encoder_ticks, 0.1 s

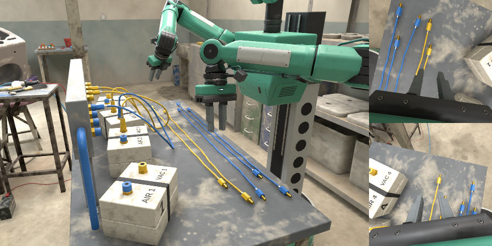R joints 126 31 -121 114 -85 94 -42, 540 -218 991, 18 -49 -85, -91 -41 4, 30. L joints 113 68 -105 114 -90 99 -38, 516 410 969, 5 20 -98, 99 14 8, 28. Torso joints 532. Base. Camera 853 1073 1270, -32 -88 -36, -94 34 -1
3486,2395,667,3342,1085,3116,1567,30,3333,2821,858,3341,1024,3173,1616,28,532,0,0,2048

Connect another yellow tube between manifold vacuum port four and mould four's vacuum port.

3478,2436,627,3376,1074,3127,1662,30,3315,2838,836,3345,977,3183,1569,28,532,0,0,2048
